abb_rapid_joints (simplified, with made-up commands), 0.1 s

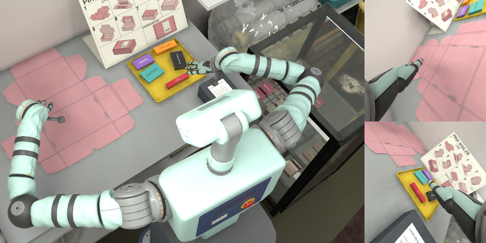R joints 35 68 -35 123 80 -85 62, 436 -249 971, -10 -4 -99, 94 31 -11, 23, tips 46 87 62, 23 118 85, 3 129 86. L joints 42 69 -32 98 91 -83 42, 520 341 997, -13 4 -99, -96 24 14, 25, tips 47 -87 63, 22 -120 82, 3 -129 86. Torso joints 301. Base. Camera -290 377 2340, 39 -30 -87, -50 -86 7
T_ROB_R: MoveAbsJ [35.5,68.5,-34.7,123.4,80.1,-84.6,62.5], v10, fine, tool0;
T_ROB_R: g_MoveTo 23.3;
T_ROB_R: Set_thumb [46.4,87.4,62.3];
T_ROB_R: Set_index [22.6,118.1,84.5];
T_ROB_R: Set_middle [3.2,128.6,85.8];
T_ROB_L: MoveAbsJ [42.5,68.6,-31.8,98.3,91.4,-82.7,42.2], v10, fine, tool0;
T_ROB_L: g_MoveTo 25.1;
T_ROB_L: Set_thumb [46.6,-86.8,62.9];
T_ROB_L: Set_index [22.3,-120.3,81.5];
T_ROB_L: Set_middle [3.2,-128.6,86.1];
Set_torso [301.1];
Set_base [0.0,0.0,0.0];

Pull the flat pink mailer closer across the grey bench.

T_ROB_R: MoveAbsJ [43.6,55.5,-40.7,114.3,77.8,-89.5,61.3], v600, fine, tool0;
T_ROB_R: g_MoveTo 23.9;
T_ROB_R: Set_thumb [47.0,87.7,62.7];
T_ROB_R: Set_index [22.9,120.3,81.4];
T_ROB_R: Set_middle [3.2,128.7,85.6];
T_ROB_L: MoveAbsJ [40.9,67.8,-30.9,91.2,93.5,-80.6,30.6], v300, fine, tool0;
T_ROB_L: g_MoveTo 25.6;
T_ROB_L: Set_thumb [46.5,-86.8,62.9];
T_ROB_L: Set_index [22.2,-120.5,80.7];
T_ROB_L: Set_middle [3.3,-128.8,85.9];
Set_torso [300.2];
Set_base [0.1,0.1,0.0];
